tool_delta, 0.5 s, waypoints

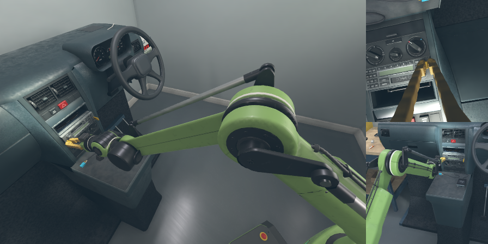R -518 590 468, -87 38 32, -35 0 -94, 3. Camera 738, 0 70 71, 100 0 0

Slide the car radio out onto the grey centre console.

R519502449500500500497
